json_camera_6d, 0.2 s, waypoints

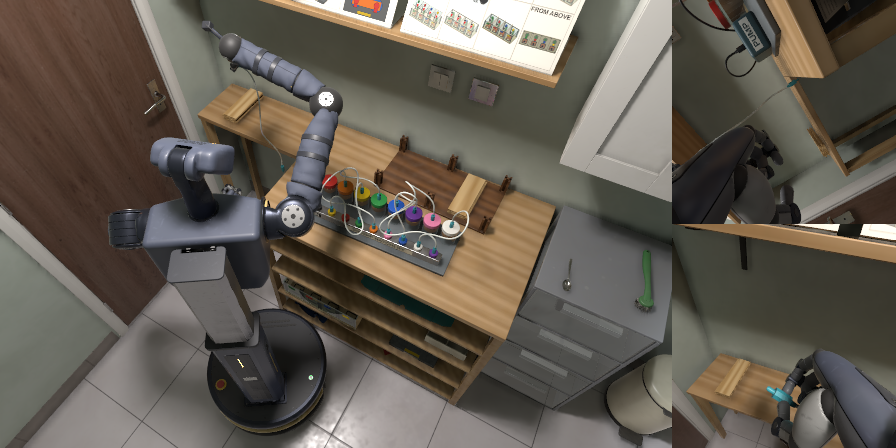R -321 -520 1462, -38 31 87, 54 -70 48, 1, tips 17 35 105, 18 57 107, 7 45 62, -10 43 56, -22 42 50. L -415 -119 1621, -55 -57 61, -83 47 -31, 15, tips 17 -26 106, 17 -68 108, 7 -44 74, -10 -40 66, -21 -39 59. Base. Camera 2204, -3 -58 -81
{"right": {"position": [-0.321, -0.520, 1.462], "rotation": [-0.756, -0.648, -0.098, 0.536, -0.698, 0.475], "gripper": 0.001, "thumb": [0.017, 0.035, 0.105], "index": [0.018, 0.057, 0.107], "middle": [0.007, 0.045, 0.062], "ring": [-0.010, 0.043, 0.056], "little": [-0.022, 0.042, 0.050]}, "left": {"position": [-0.415, -0.119, 1.621], "rotation": [0.114, 0.677, 0.727, -0.826, 0.471, -0.309], "gripper": 0.015, "thumb": [0.017, -0.026, 0.106], "index": [0.017, -0.068, 0.108], "middle": [0.007, -0.044, 0.074], "ring": [-0.010, -0.040, 0.066], "little": [-0.021, -0.039, 0.059]}, "base": [0.000, 0.000, 0.000]}

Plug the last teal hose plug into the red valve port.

{"right": {"position": [-0.333, -0.527, 1.422], "rotation": [-0.783, -0.610, -0.124, 0.484, -0.722, 0.494], "gripper": 0.000, "thumb": [0.020, 0.052, 0.097], "index": [0.022, 0.041, 0.096], "middle": [0.007, 0.044, 0.063], "ring": [-0.010, 0.044, 0.056], "little": [-0.022, 0.042, 0.050]}, "left": {"position": [-0.415, -0.119, 1.621], "rotation": [0.114, 0.677, 0.727, -0.825, 0.472, -0.310], "gripper": 0.015, "thumb": [0.016, -0.026, 0.106], "index": [0.017, -0.068, 0.108], "middle": [0.007, -0.044, 0.074], "ring": [-0.010, -0.040, 0.066], "little": [-0.021, -0.039, 0.059]}, "base": [0.000, 0.000, 0.000]}
